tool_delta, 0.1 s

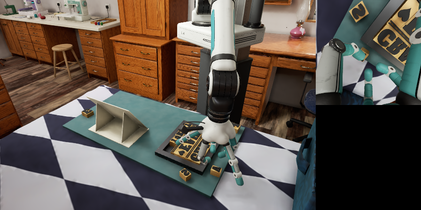R 153 500 498, -2 100 -3, 75 3 67, 32, tips 0 -24 133, 112 -36 129, 14 20 133, -14 20 133, -112 -37 129. Base. Camera 567, -2 52 86, 100 4 0

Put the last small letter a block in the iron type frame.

R486501504501500471501t500500500i500500500m500499500r500500500l500500500
